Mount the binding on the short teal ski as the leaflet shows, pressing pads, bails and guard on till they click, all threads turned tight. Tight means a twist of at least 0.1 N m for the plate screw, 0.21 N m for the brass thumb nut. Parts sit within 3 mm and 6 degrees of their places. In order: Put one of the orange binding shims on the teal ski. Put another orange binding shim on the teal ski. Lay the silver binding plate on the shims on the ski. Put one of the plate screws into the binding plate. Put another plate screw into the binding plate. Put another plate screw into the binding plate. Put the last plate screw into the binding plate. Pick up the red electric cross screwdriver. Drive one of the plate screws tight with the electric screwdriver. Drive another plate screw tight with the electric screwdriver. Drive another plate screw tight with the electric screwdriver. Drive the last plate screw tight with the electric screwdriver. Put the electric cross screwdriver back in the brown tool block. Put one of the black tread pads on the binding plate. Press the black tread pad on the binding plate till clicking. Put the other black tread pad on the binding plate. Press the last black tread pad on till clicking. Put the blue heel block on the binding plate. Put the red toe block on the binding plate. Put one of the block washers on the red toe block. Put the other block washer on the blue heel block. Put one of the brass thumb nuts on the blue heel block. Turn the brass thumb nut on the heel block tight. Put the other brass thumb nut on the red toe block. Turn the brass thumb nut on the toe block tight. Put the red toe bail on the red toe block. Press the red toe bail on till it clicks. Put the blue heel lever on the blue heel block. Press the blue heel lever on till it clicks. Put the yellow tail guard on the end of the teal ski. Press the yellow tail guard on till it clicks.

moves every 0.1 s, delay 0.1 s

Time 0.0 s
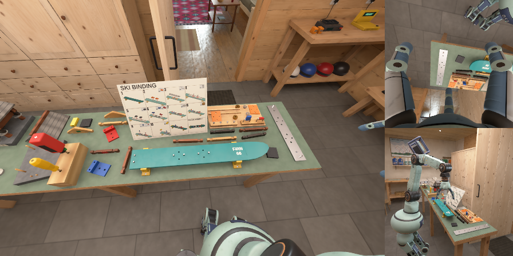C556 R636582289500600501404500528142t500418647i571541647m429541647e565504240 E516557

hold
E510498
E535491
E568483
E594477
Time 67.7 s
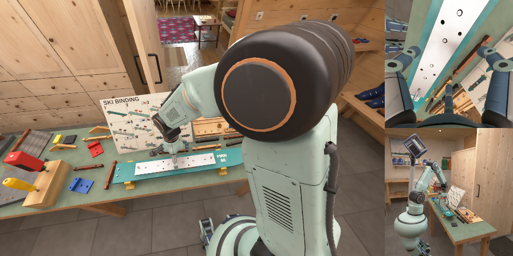C551 R480642327500600499486501599120t500432647i558534647m441534647e523518284 E491552

R526499525i491494500m509495500
R533500532t500508500i490494500m510495500
R537501536t500504500i490495500m510495500
R539502538t500504500i490495500m510494500
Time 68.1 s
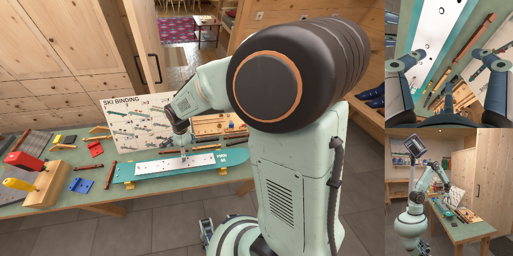C551 R490641337500600499486501599097t500444647i549528647m451528647e528518287 E491552

R538502538501501500500t500505500i490494500m510494500
R538502538t500507500i490494500m510494500
R538502537t500508500i490494500m510494500
R538505537t500511500i489494500m511494500
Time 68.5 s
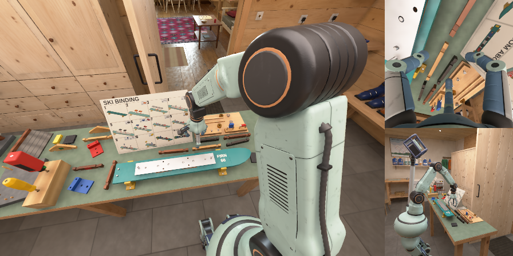C551 R507642354499600499487501599075t500450647i537521647m463522647e534521295 E491552

R538508536t500512500i489494500m511494500
R535510533t500512500i489494500m511493500
R531511530t500512500i489493500m511493500
R521510521t500513500i493496500m510494500
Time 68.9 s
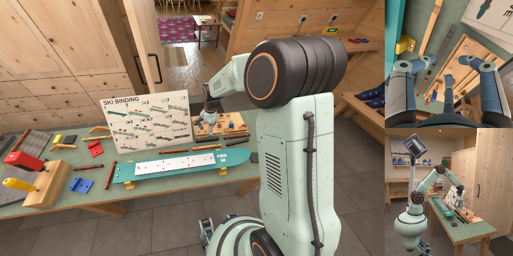C551 R523645369499600499487501599047t500463647i525514647m475515647e539527304 E491552

R512509513t500513500i494497500m506497500
R505506506t500507500i498499499m503499499
R502504501t500507497i488493495m511494495
R500502500t500504500i498499500m501499500
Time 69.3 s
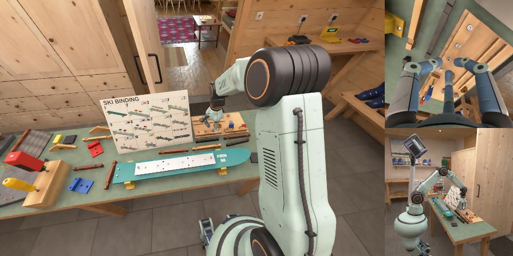C551 R530649376500600499487501599024t500478647i517510647m484509647e542532309 E491552

Rt500509497i490494495m510494495
Rt500517492i482489488m518489488
Rt500500501i504502502m496502502
hold
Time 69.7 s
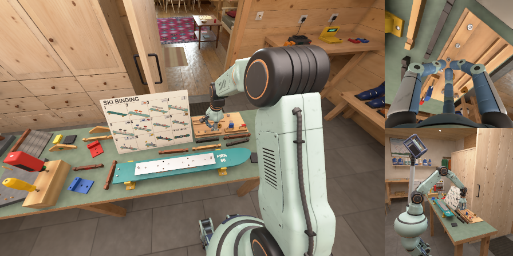C551 R530649376500600500487500599001t500489643i506503642m494503642e542532309 E491552

Rt500493504
hold
hold
R500502499
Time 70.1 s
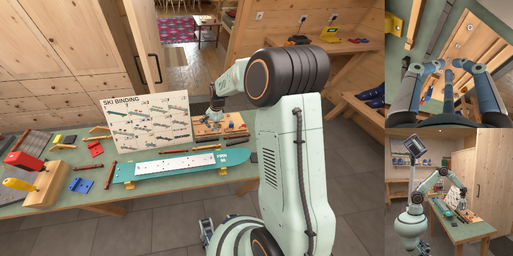C551 R530649376500600500487500599018t500483647i515508647m485508647e542532309 E491552

R500504499
R501509500
R501513500
R500514500
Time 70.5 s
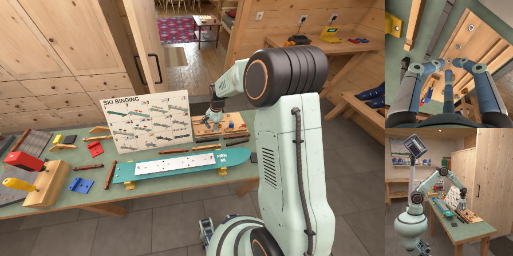C551 R530651376500600500487500599019t500483647i515509647m485508647e541532310 E491552

R500513500
R500509500
R500505500
hold
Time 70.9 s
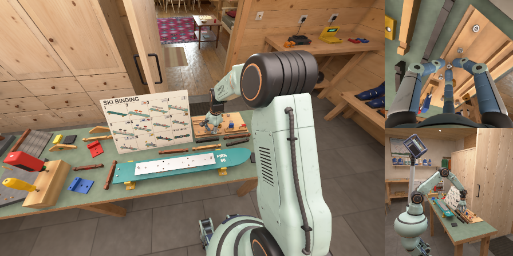C551 R530656375500600500487500599019t500483647i515509647m485508647e541535312 E491552

Rm500501500
Rt500505500i495497500m505497500
hold
Rt500505500i495497500m505497500
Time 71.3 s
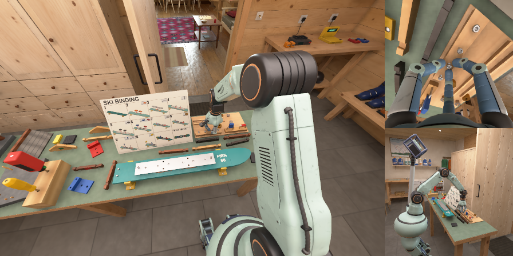C551 R530657376500600500487500599015t500485647i513508647m487507647e541535312 E491552

Rt500505500i495497500m506497500
Rt500503500i499499500m501500500
Rt500503498i495497497m505497497
Rt500505497i492496495m508496495
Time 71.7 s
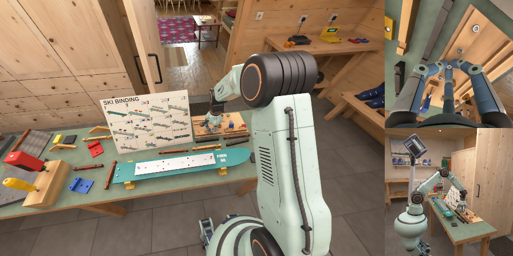C551 R530656376500600500487500599008t500488648i511506648m489506648e541535312 E491552

Rt500504497
Rm507497496
hold
Ri494497497
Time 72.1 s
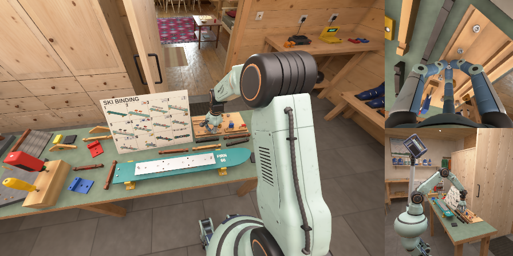C551 R530657376500600500487500599007t500488646i510506647m490505647e541535312 E491552

Rm506497497
hold
R500499500
R500497501
R500491501
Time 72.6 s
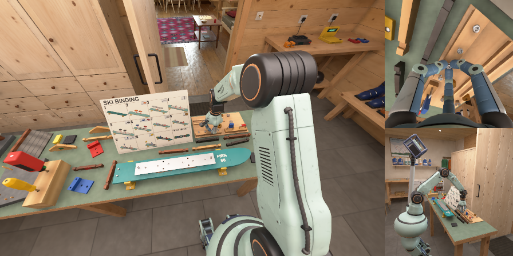C551 R530657376500600500487500599007t500489646i510505647m490505647e541535312 E491552

R500481500500501500500
R498474497
R495470493500502500500
R488473486500505500500
